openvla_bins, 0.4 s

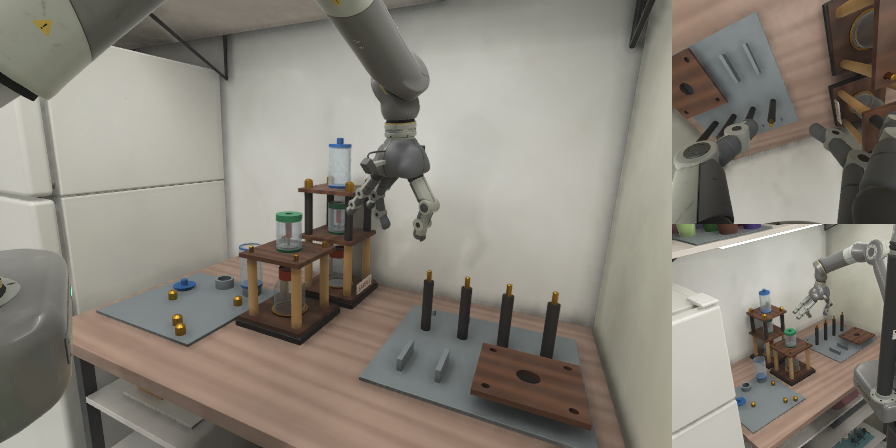R 135 0 766, 7 94 34, -62 -23 75, 70, tips 0 -47 176, 30 125 157, 0 45 178, -30 124 157. Base. Camera 417, 2 -98 -21

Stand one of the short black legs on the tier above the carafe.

177 163 153 135 140 126 119 128 128 128 128 128 128 128 128 128 128 128 128 128 128 128
